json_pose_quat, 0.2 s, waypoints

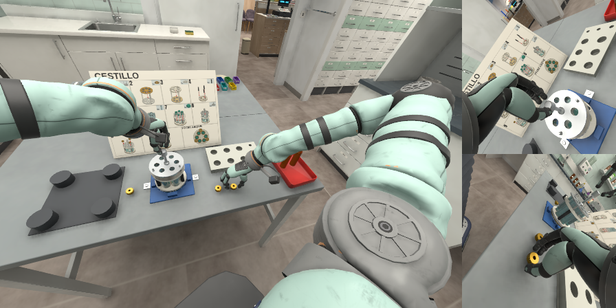R 361 -287 17, 0 0 -100, 57 82 0, 28, tips 13 19 105, 20 60 105, 6 60 105. L 504 -122 167, 0 0 -100, -75 66 0, 16, tips 13 -23 105, 21 -51 106, 5 -53 105. Base. Camera 141 -54 496, 52 -47 -71, -60 -80 9
{"right": {"position": [0.361, -0.287, 0.017], "rotation": [0.002, -0.298, -0.955, -0.001], "gripper": 0.028, "thumb": [0.013, 0.019, 0.105], "index": [0.020, 0.060, 0.105], "middle": [0.006, 0.060, 0.105]}, "left": {"position": [0.504, -0.122, 0.167], "rotation": [0.001, 0.413, -0.911, 0.002], "gripper": 0.016, "thumb": [0.013, -0.023, 0.105], "index": [0.021, -0.051, 0.106], "middle": [0.005, -0.053, 0.105]}, "base": [0.000, 0.000, 0.000]}

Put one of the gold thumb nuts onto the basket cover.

{"right": {"position": [0.360, -0.288, 0.014], "rotation": [0.002, -0.299, -0.954, 0.000], "thumb": [0.013, 0.018, 0.105], "index": [0.020, 0.059, 0.105], "middle": [0.006, 0.059, 0.105]}, "left": {"position": [0.512, -0.094, 0.187], "rotation": [0.001, 0.410, -0.912, 0.001], "gripper": 0.028, "thumb": [0.013, -0.019, 0.105], "index": [0.021, -0.059, 0.106], "middle": [0.005, -0.060, 0.105]}}
